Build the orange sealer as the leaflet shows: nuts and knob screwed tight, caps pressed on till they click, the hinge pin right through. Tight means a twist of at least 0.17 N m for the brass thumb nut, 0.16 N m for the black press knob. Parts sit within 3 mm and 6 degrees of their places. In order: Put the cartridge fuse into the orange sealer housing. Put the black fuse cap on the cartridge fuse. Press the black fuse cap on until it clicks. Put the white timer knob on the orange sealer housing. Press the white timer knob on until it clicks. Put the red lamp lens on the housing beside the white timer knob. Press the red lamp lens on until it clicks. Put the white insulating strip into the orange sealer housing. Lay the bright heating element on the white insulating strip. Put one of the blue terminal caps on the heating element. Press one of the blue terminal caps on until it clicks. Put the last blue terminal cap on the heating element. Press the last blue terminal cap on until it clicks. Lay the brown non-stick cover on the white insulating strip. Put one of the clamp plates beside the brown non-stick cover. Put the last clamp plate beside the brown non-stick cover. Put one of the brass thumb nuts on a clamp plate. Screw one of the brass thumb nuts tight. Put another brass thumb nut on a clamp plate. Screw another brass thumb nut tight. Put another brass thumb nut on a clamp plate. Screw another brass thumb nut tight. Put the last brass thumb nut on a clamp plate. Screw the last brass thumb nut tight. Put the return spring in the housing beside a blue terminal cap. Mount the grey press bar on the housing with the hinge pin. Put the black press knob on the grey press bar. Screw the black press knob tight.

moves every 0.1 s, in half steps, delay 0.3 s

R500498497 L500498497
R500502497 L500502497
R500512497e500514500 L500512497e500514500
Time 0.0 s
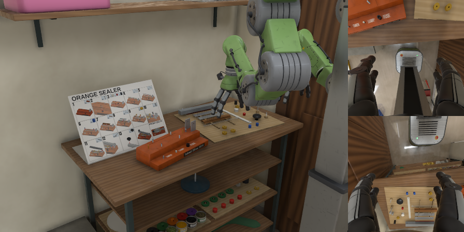C523 R633621596500600500414500450126t518426647i518574647m482574647r482426647e650585526 L556621557500600500587500550126t518574647i518426647m482426647r482574647e564576483

R500526497e500528500 L502526499e500528500
R499538498e500540500 L502540499e500540500
R500548500e500548500 L500548497e500546500
R502556499e500554500 L500554497e500552497
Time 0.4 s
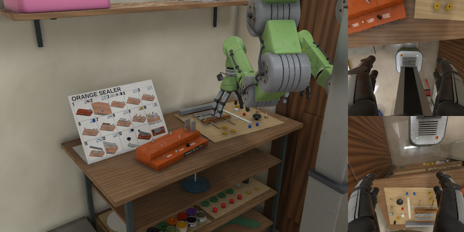C523 R633623596500600500414500450126t518426647i518574647m482574647r482426647e650586526 L556622557500600500586500550126t518574647i518426647m482426647r482574647e564576483

R500552497e502552499 L500552497e500550500
R500546497e500546500 L500546500e500546500
R500542497e500544500 L499542498e500544500
R500544497e500546500 L500544497e500546500
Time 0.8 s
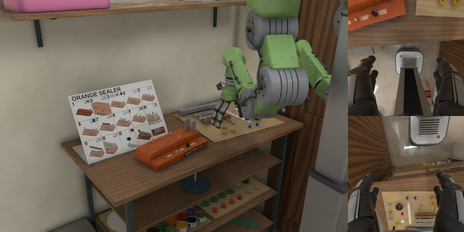C523 R633633596500600500414500450126t518426647i518574647m482574647r482426647e650596526 L556633557500600500586500550126t518574647i518426647m482426647r482574647e564586482

R502544499e500546500 L500544497e500546500
R502544499e500546500 L502546499e500546500
R502544499e500544500 L500544500e500546500
R500542497e500544500 L500542497e500544500
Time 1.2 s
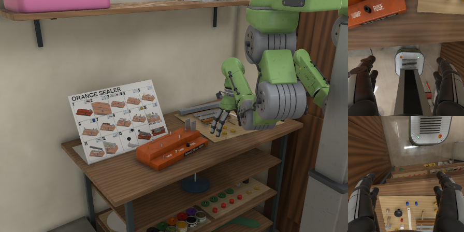C523 R633643596500600500414500450126t518426647i518574647m482574647r482426647e650606526 L556643557500600500586500550126t518574647i518426647m482426647r482574647e564596483

R500542497e500544500 L500540497e500544500
R500540497e500542500 L500540497e500542500
R500534497e500536500 L500534497e500538500
R500522497e500526503 L500522497e500530503
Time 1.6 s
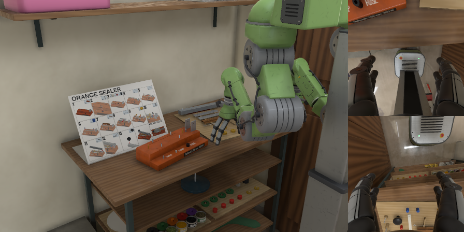C523 R633652596500600500414500450126t518426647i518574647m482574647r482426647e650615526 L556652557500600500587500550126t518574647i518426647m482426647r482574647e564605483

Re500514503 Le500516503
L500502500
hold
hold
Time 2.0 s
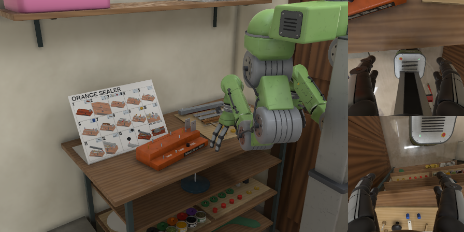C523 R633658596500600500414500450126t518426647i518574647m482574647r482426647e650622526 L556658557500600500586500550126t518574647i518426647m482426647r482574647e564613483

R501500504 L500496497t500499500i500501500m500501500r500499500
R498498527t500506500i500494500m500494500r500506500 L492474499500492500500t500494500i500506500m500506500r500494500
R497498554500498500500t500512500i500489500m500489500r500511500 L481454502500480500500t500488500i500512500m500512500r500488500
R494494576500492500500t500511500i500489500m500489500r500511500 L470458504500458500500t500489500i500512500m500512500r500488500e494490518
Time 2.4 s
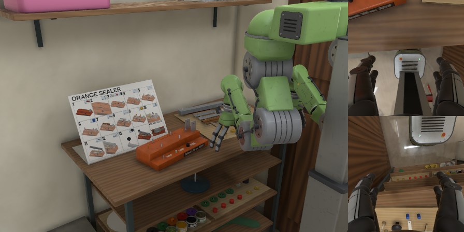C523 R633658596500600500414500450126t518426647i518574647m482574647r482426647e650623526 L556658557500600500586500550126t518574647i518426647m482426647r482574647e564614483

R494494589500486500500t500509499i500489499m500489499r500511499 L458476505500438500500t500491500i500511500m500511500r500489500
R495490609503480500500t500506500i500489500m500489500r500511500 L442484508500420500500t500494500i500511500m500511500r500489500
R494490625503474500500t500505500i500489500m500489500r500511500 L427482507500412500500t500495500i500511500m500511500r500489500
R495494632503468500500t500505500i500488500m500488500r500512500 L420484502498408501500t500495500i500511500m500511500r500489500
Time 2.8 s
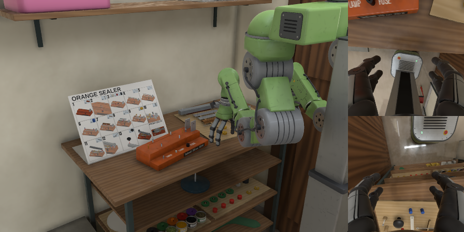C523 R632658608500600499416499447109t518438647i518562647m482562647r482438647e648622536 L552651558500600500574500567108t518562647i518438647m482438647r482562647e563611485

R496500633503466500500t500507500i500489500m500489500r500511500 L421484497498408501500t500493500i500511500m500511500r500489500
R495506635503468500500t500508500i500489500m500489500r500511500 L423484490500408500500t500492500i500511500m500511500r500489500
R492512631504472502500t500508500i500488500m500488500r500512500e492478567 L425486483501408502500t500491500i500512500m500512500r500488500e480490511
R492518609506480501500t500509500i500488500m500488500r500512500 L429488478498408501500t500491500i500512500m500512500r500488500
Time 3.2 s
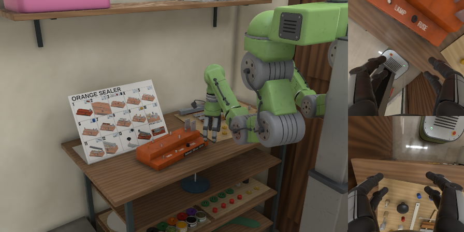C523 R631657634500600498428499431088t518445647i518549647m482549647r482451647e644618559 L536648559500600500519500598088t518555647i518451647m482451647r482549647e560611490

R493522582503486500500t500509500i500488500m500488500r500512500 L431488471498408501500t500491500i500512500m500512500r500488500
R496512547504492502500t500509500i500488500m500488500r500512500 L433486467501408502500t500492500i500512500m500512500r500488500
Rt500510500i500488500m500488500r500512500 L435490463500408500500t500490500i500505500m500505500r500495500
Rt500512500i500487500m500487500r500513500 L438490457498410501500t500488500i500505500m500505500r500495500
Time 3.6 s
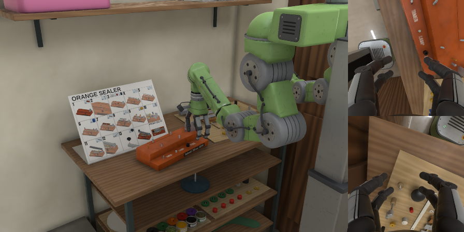C523 R629661659500600498441499419064t518455647i518535647m482535647r482465647e641610582 L521645556501600500454500589064t518544647i518465647m482465647r482536647e556610492

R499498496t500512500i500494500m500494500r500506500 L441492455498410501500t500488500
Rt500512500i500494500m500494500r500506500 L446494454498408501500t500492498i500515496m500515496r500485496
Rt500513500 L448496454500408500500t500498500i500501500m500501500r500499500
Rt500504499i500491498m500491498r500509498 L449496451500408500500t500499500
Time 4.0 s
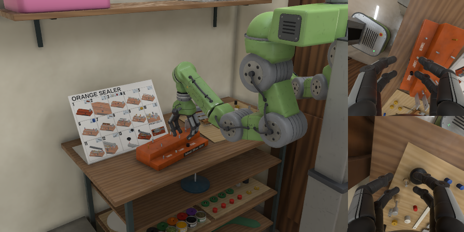C523 R629662663500600499443499418037t518468647i518522647m482522647r482478647e641607587 L507643549500600500409500542043t518532647i518473647m482473647r482527647e552608492

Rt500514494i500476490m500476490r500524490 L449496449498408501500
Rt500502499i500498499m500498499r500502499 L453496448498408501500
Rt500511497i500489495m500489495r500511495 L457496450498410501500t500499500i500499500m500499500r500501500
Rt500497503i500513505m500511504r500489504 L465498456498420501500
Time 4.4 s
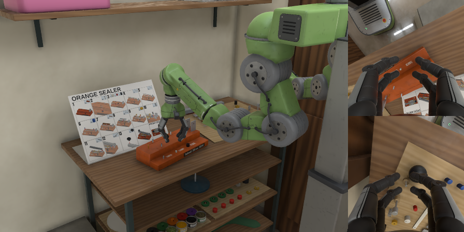C523 R629663663499600500443500418019t518480646i518515646m482515646r482485646e641608587 L496642539501600500403501476035t518527647i518476647m482476647r482524647e549607490

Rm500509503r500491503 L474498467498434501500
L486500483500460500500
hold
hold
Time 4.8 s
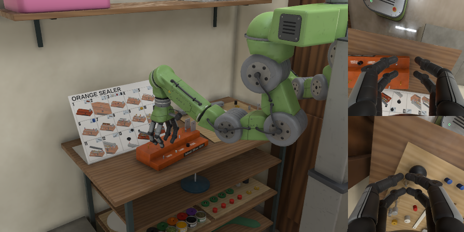C523 R629662662499600500443500418006t518487645i518509644m482510644r482490644e641608587 L488642530500600500434500425035t518526647i518475647m482475647r482525647e546607488

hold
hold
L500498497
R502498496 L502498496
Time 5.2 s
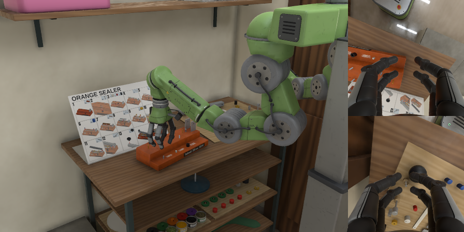C523 R629662663500600500443500418017t518484646i518517647m482517646r482483646e641608587 L487642528501600500444500417035t518525647i518475647m482475647r482525647e546607488

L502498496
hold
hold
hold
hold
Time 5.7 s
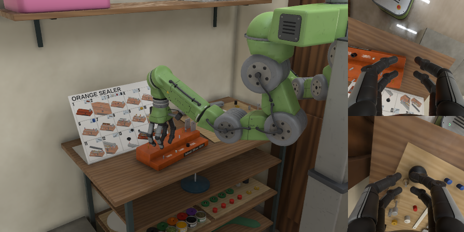C523 R629662662500600500443500418017t518484646i518517647m482517646r482483646e641608586 L487641528500600500443500418035t518525647i518475647m482475647r482525647e546607487

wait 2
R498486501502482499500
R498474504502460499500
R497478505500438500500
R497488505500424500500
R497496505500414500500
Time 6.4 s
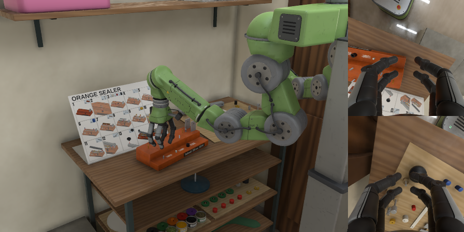C523 R629661663500600500450500413017t518483646i518517647m482517646r482483646e641607586 L487642528500600500443500418035t518525647i518475647m482475647r482525647e546607487

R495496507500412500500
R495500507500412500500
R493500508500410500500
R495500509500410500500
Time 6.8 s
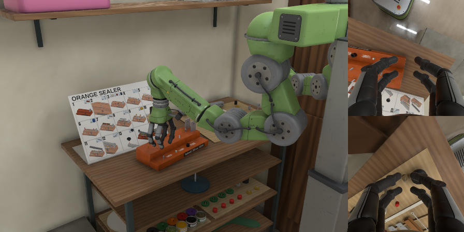C523 R628659664500600500503500400017t518483646i518517647m482517646r482483646e640604588 L487642528500600500443500418035t518525647i518475647m482475647r482525647e546607487

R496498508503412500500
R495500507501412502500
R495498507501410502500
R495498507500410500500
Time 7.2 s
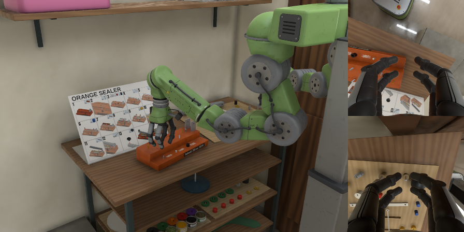C523 R627659667500600499563499422017t518483646i518517647m482517646r482483646e639600590 L487642528500600500443500418035t518525647i518475647m482475647r482525647e546607487

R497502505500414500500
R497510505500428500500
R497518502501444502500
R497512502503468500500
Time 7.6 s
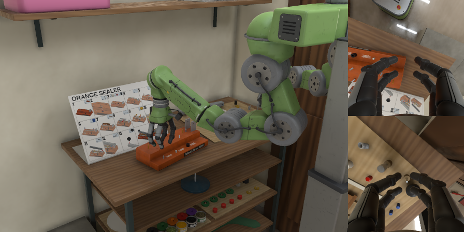C523 R626660668500600499597500475017t518483646i518517647m482517646r482483646e639596592 L487642528500600500443500418035t518525647i518475647m482475647r482525647e546607487

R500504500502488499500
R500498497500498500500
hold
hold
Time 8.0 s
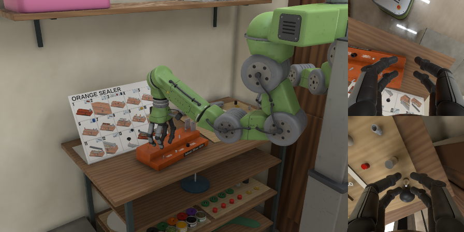C523 R625662670500600500600500509017t518483646i518517647m482517646r482483646e638595593 L487642528500600500443500418035t518525647i518475647m482475647r482525647e546607487

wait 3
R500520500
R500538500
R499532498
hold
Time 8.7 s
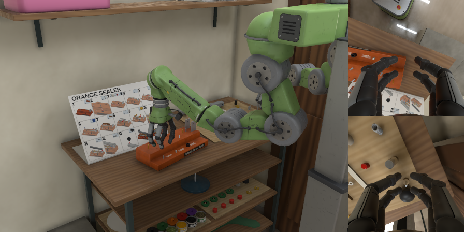C523 R625662670500600500600500509017t518483646i518517647m482517646r482483646e638595593 L487642528500600500443500418035t518525647i518475647m482475647r482525647e546607487

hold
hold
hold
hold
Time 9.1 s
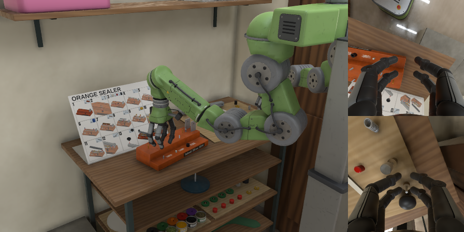C523 R625668670500600499600500509017t518483646i518517647m482517646r482483646e638596594 L487642528500600500443500418035t518525647i518475647m482475647r482525647e546607487

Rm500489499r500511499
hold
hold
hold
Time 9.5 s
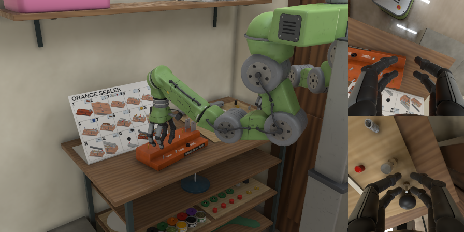C523 R625668670500600500600500509017t518483646i518517647m482517646r482483646e638596594 L487642528500600500443500418035t518525647i518475647m482475647r482525647e546607487

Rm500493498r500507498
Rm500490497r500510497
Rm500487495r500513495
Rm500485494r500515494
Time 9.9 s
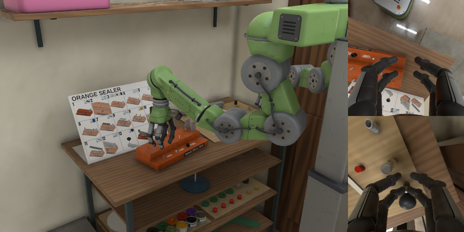C523 R625668670500600500600500509017t518483646i518517647m482510647r482490647e638596594 L487642528500600500443500418035t518525647i518475647m482475647r482525647e546607487

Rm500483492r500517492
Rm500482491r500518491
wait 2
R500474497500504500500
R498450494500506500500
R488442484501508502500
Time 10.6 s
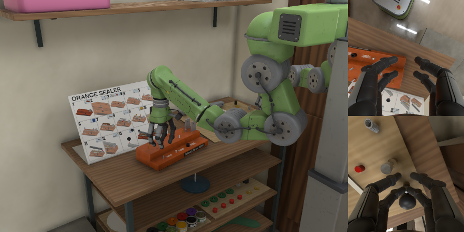C523 R625668670500600500600500509017t518484646i518517647m482508647r482492647e638596594 L487642528500600500443500418035t518525647i518475647m482475647r482525647e546607487

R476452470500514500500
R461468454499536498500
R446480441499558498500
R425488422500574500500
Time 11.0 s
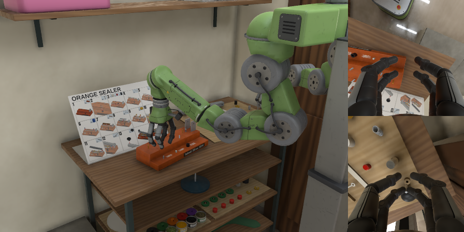C523 R624661669500600500600500505017t518484646i518517647m482508647r482492647e638595592 L487642528500600500443500418035t518525647i518475647m482475647r482525647e546607487

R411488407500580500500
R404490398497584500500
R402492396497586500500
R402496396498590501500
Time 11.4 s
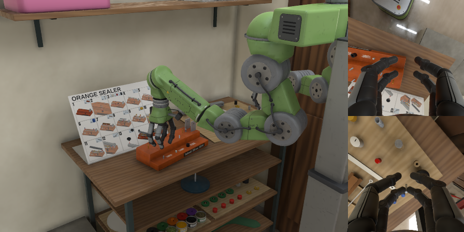C523 R613655658500600501595500470017t518484646i518517647m482508647r482492647e634601583 L487642528500600500443500418035t518525647i518475647m482475647r482525647e546607487

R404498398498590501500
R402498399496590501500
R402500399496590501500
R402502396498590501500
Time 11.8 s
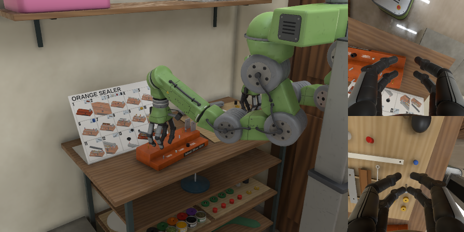C523 R593654637500600501561501420017t518483646i518517647m482508647r482492647e627609569 L487642528501600500443500418035t518525647i518475647m482475647r482525647e546607487

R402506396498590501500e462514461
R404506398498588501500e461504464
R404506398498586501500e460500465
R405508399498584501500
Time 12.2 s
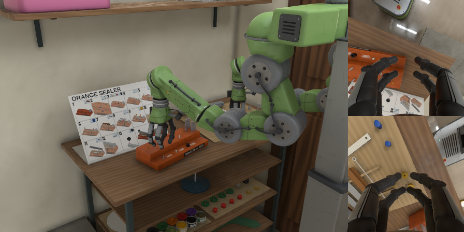C523 R572654616500600501500501400017t518483646i518517647m482508647r482492647e620614559 L487642528501600500443500418035t518525647i518475647m482475647r482525647e546607487

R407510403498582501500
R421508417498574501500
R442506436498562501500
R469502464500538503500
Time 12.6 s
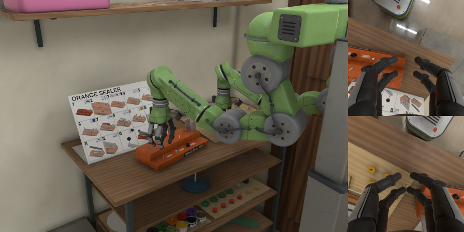C523 R552655595501600501442501419017t518483646i518517647m482508647r482492647e612615552 L487642528500600500443500418035t518525647i518475647m482475647r482525647e546607487

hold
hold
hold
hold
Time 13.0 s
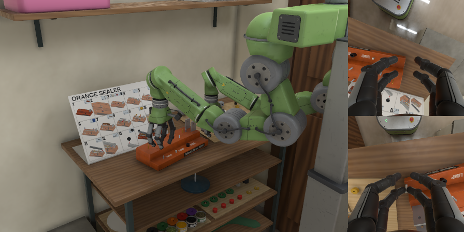C523 R539657582501600500413501450017t518483646i518517647m482508647r482492647e604617548 L486642528501600500443500418035t518525647i518475647m482475647r482525647e546607487

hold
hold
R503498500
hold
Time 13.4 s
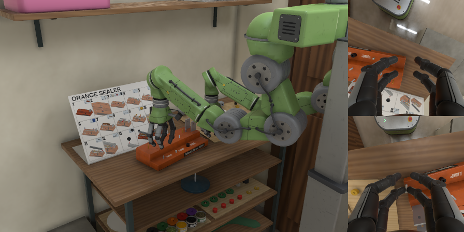C523 R539657582500600500413500451017t518483646i518517647m482508647r482492647e604617548 L487642528501600500443500418035t518525647i518475647m482475647r482525647e546607487

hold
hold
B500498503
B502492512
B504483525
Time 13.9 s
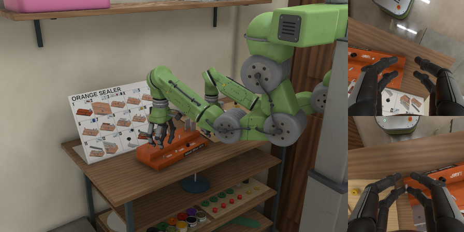C523 R539657582500600500413500451017t518483646i518517647m482508647r482492647e604617548 L487642528501600500443500418035t518525647i518475647m482475647r482525647e546607487

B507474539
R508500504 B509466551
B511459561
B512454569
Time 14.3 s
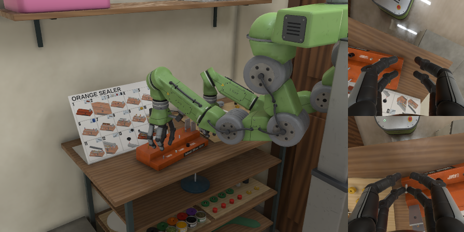C523 R537657580500600500415500447017t518483646i518517647m482508647r482492647e605617550 L487642524501600500447501415035t518525647i518475647m482475647r482525647e548607487

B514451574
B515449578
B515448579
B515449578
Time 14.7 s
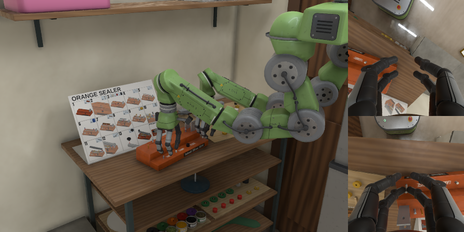C523 R534657578500600500426500432017t518483646i518517647m482508647r482492647e605617559 L495641514500600500464500407035t518525647i518475647m482475647r482525647e560607488

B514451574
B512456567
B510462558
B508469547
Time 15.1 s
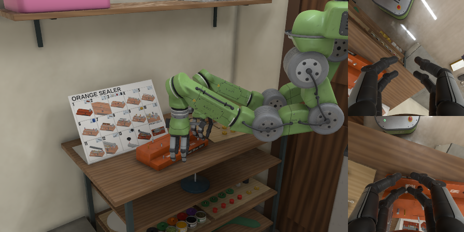C523 R528657573500600500443500418017t518483646i518517647m482508647r482492647e603617570 L505642502500600500485500401035t518525647i518475647m482475647r482525647e574607491

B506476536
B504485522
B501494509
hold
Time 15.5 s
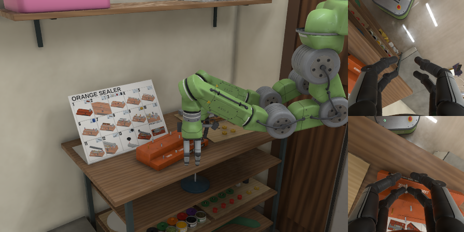C523 R526657570500600500457500410017t518483646i518517647m482508647r482492647e599617579 L514641496500600500501500400035t518525647i518475647m482475647r482525647e585607496

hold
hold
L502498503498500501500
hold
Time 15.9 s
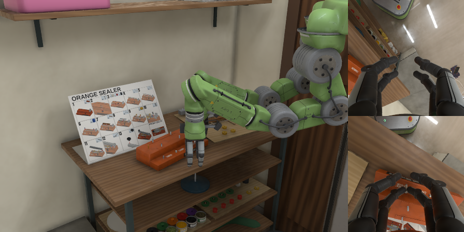C523 R526657569500600500460500409017t518483646i518517647m482508647r482492647e598617581 L516642495500600500504500400035t518525647i518475647m482475647r482525647e588607497

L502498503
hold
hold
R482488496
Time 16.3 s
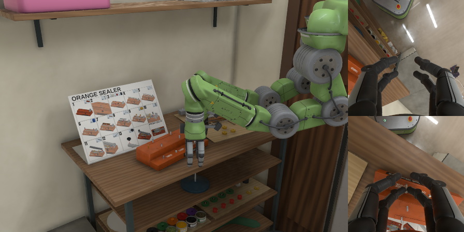C523 R525657569500600500460500409017t518483646i518517647m482508647r482492647e598617581 L516642495500600500504500400035t518525647i518475647m482475647r482525647e588607497

R464480493
R461488493500498500500
R472506494
R486508498
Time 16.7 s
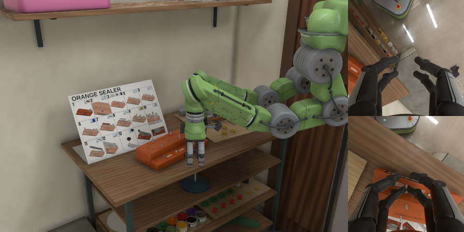C523 R523656568500600500460500408017t518483646i518517647m482508647r482492647e597617580 L516642494500600500504500400035t518525647i518475647m482475647r482525647e588607497

hold
hold
hold
hold
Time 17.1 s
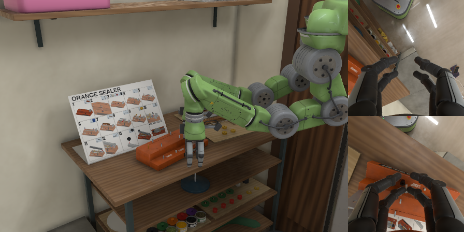C523 R517656567501600500460501408017t518483646i518517647m482508647r482492647e591613579 L515642494500600500504500400035t518525647i518475647m482475647r482525647e588607497

hold
hold
hold
hold
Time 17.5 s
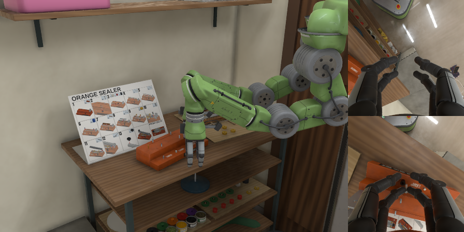C523 R518656567500600500460500408017t518483646i518517647m482508647r482492647e591613579 L516642494500600500504500400035t518525647i518475647m482475647r482525647e588607497

hold
hold
R504498502
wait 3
R504500502
R505502506
R506502511
R507502512
